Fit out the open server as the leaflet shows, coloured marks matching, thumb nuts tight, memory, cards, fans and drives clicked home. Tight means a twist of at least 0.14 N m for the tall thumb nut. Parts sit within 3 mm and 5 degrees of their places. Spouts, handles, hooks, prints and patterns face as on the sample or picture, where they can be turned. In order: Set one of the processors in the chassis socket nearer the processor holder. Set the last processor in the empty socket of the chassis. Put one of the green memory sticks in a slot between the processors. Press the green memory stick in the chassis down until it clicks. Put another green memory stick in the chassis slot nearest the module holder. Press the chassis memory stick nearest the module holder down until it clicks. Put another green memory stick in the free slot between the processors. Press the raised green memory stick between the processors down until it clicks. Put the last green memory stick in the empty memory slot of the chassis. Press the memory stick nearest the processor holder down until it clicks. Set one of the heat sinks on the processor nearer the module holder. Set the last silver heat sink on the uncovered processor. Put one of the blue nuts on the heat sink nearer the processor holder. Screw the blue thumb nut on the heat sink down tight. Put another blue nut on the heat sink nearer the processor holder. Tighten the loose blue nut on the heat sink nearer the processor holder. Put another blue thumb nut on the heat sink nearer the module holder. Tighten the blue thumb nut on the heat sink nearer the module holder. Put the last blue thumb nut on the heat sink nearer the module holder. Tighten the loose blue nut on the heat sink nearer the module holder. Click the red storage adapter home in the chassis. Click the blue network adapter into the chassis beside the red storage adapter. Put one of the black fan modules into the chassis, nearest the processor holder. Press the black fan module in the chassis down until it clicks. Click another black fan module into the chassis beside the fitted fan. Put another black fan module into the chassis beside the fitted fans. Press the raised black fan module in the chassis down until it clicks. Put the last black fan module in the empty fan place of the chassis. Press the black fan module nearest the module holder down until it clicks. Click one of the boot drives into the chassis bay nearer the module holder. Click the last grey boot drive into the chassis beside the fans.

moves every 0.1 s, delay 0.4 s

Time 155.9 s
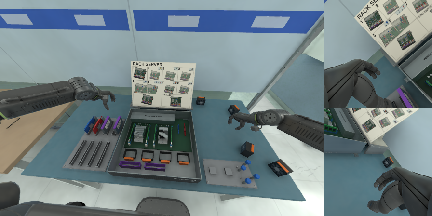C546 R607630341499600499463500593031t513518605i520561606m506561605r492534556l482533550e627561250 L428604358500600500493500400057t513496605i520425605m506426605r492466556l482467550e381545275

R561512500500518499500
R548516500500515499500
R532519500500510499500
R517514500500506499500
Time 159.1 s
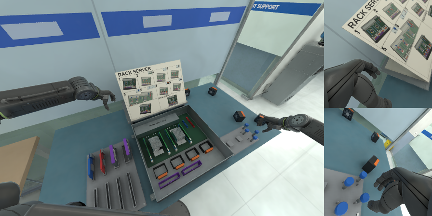C546 R651637341500600500508500600031t513518605i520561606m506561605r492534556l482533550e627565255 L428605358500600500493500400057t513496605i520425605m506426605r492466556l482467550e383545274

hold
hold
hold
hold
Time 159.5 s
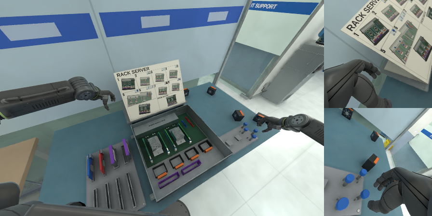C546 R650638342499600500508500600031t513518605i520561606m506561605r492534556l482533550e624565255 L427604358500600500493500400057t513496605i520425605m506426605r492466556l482467550e381545275

hold
R492498502
R484497504501499500500
R485496504
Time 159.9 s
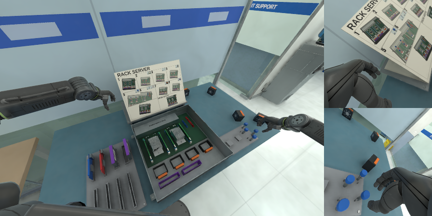C546 R651637341500600500508500600031t513518605i520561606m506561605r492534556l482533550e625565255 L428604358500600500493500400057t513496605i520425605m506426605r492466556l482467550e382545275

R491497501
hold
hold
hold
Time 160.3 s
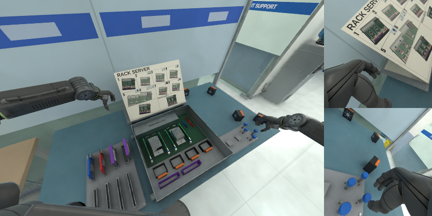C546 R648637343500600500507500600031t513518605i520561606m506561605r492534556l482533550e625564255 L428604358500600500493500400057t513496605i520425605m506426605r492466556l482467550e381545275

hold
hold
R499500499
R498500499
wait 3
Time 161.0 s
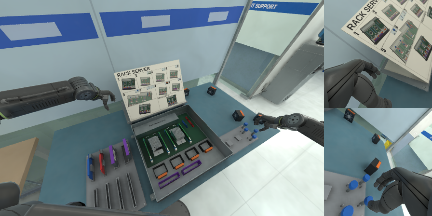C546 R647636343500600500507500600031t513518605i520561606m506561605r492534556l482533550e625564254 L428604358500600500493500400057t513496605i520425605m506426605r492466556l482467550e381545275

R503504498
R507510497499500499500
R507516497
R504518498
R502517498
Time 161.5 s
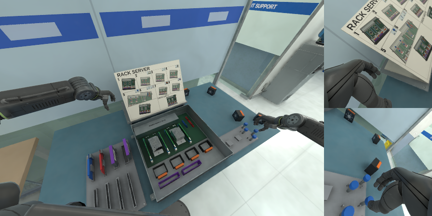C546 R646637343500600500507500600031t513518605i520561606m506561605r492534556l482533550e625564254 L428604358500600500493500400057t513496605i520425605m506426605r492466556l482467550e381545275

R500514499
R500509498
hold
hold
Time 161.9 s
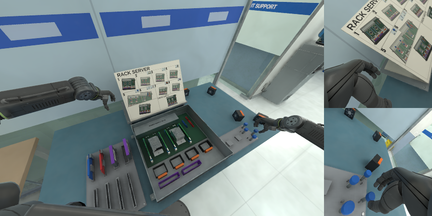C546 R648641342500600499507501600031t513518605i520561606m506561605r492534556l482533550e624567256 L428604358500600500493500400057t513496605i520425605m506426605r492466556l482467550e381545275

hold
R499498500501500500500t500504500i500497500m500497500
Rt500506500i500494500m500495500
Rt500506500m500495500
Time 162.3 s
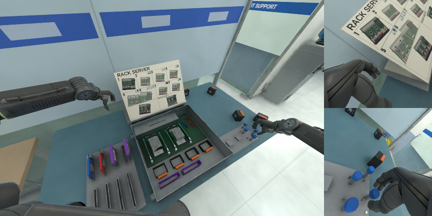C546 R649646342500600499507501600031t513518605i520561606m506561605r492534556l482533550e623569257 L428604358500600500493500400057t513496605i520425605m506426605r492466556l482467550e381545275

Rt500505500i500494500m500495500
R499499499t500505500i500494500m500495500
Rt500505500i500494500m500495500
Rt500500499i500499500m500495500
Rt500505498i499497499m500499499
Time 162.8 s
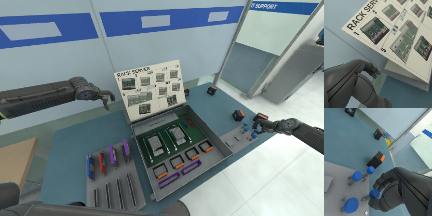C546 R649645342500600500507500600021t513523605i520556606m506557605r492534556l482533550e623569257 L428604358500600500493500400057t513496605i520425605m506426605r492466556l482467550e381545275

Rt501511497i499495498m499498498r500500498l501500499
Rl501500498
Rm500497499r500500497
Rl500500498
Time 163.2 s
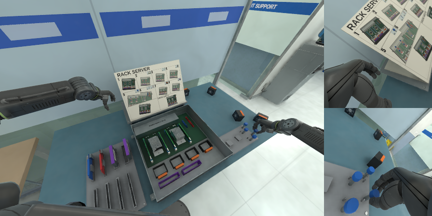C546 R649645342500600500507500600016t512524605i520552606m506552606r492534556l482533550e623569257 L428604358500600500493500400057t513496605i520425605m506426605r492466556l482467550e381545275

Rm500496499r500500498l500500498
hold
R499495499i499494498r500500498l500500498
R499490499r500500498
